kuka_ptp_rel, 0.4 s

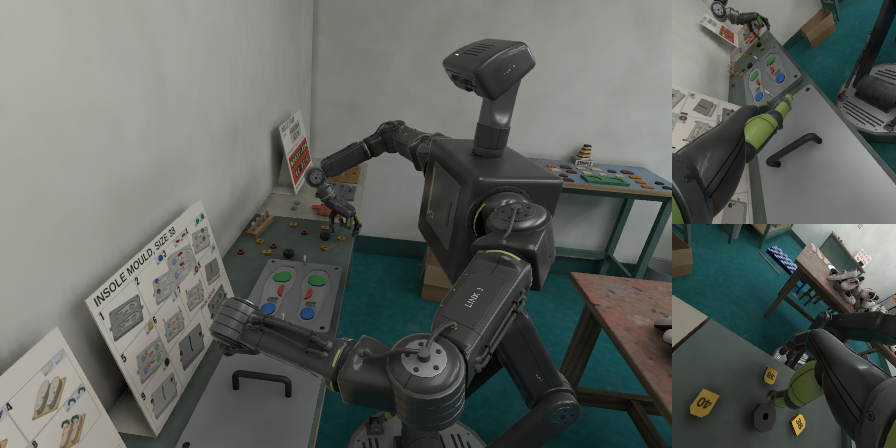R joints 63 85 -90 94 100 -98 -159, 240 -497 40, 0 0 -100, -97 23 0, 60, tips 15 9 125, 24 84 126, 7 84 125, -10 40 66, -21 39 59. L joints 69 48 -79 85 112 -70 -74, 464 182 83, 0 -1 -100, 21 98 -1, 0, tips 65 -95 79, 23 -80 105, 5 -84 111, -13 -78 106, -31 -68 91. Torso joints 434. Base. Camera 418 799 699, -10 -89 -44, -99 9 5

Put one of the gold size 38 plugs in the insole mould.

R: PTP_REL {A1 -0.64, A2 -0.34, A3 -0.36, A4 -0.51, A5 -0.16, A6 0.98, A7 -0.34}
R: GRIP(59.5)
L: PTP_REL {A1 0.01, A2 0.07, A3 0.00, A4 0.17, A5 -0.04, A6 0.05, A7 0.10}
